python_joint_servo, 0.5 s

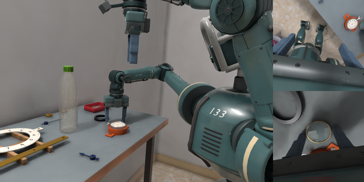R joints -34 113 38 113 -72 85 -70, 391 -354 16, 0 -1 -100, -97 -26 0, 69. L joints 158 -7 -122 56 -15 106 -128, 350 -44 317, 0 0 -100, 0 -100 0, 110. Torso joints 398. Base. Camera 391 535 330, -10 -98 -18, -99 9 6
right.servo_j([-0.589, 1.964, 0.671, 1.970, -1.263, 1.490, -1.214])
right.gripper.move(0.069)
left.servo_j([2.766, -0.115, -2.138, 0.981, -0.265, 1.848, -2.228])
left.gripper.move(0.110)
torso.move(0.398)
base.move(0.000, 0.000, 0.000)

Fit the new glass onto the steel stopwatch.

right.servo_j([-0.588, 1.965, 0.671, 1.967, -1.262, 1.492, -1.216])
right.gripper.move(0.058)
